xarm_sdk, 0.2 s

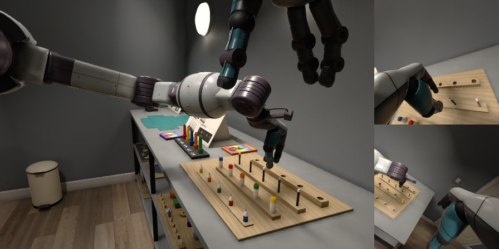R 546 -408 406, 0 0 -100, 100 0 0, 119, tips 21 -14 152, 30 130 154, 6 130 155. L 830 -103 126, 6 4 -100, -89 -45 -7, 12, tips 21 -35 153, 23 -81 155, 8 -54 93. Base. Camera 323 -657 415, 36 90 -23, 93 -37 -2
right.set_servo_cartesian([545.9, -408.0, 405.8, 180.0, 0.1, 89.9])
right.set_gripper_position(850)
right.move_thumb(21.3, -13.5, 151.9)
right.move_index(30.0, 129.6, 153.6)
right.move_middle(5.7, 130.3, 154.5)
left.set_servo_cartesian([830.4, -102.8, 126.4, -176.0, 0.5, -63.4])
left.set_gripper_position(84)
left.move_thumb(21.4, -35.1, 153.0)
left.move_index(23.2, -80.8, 154.7)
left.move_middle(8.2, -53.8, 92.8)
base.move(0.0, 0.0, 0.0)

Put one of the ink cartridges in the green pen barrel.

right.set_servo_cartesian([545.8, -408.0, 405.7, 179.9, 0.0, 89.9])
left.set_servo_cartesian([833.8, -158.8, 121.0, -175.7, 0.2, -63.5])
left.set_gripper_position(79)
left.move_thumb(21.3, -34.6, 153.0)
left.move_index(23.1, -80.7, 154.7)
left.move_middle(8.1, -53.9, 93.0)
base.move(0.1, 0.2, 0.0)
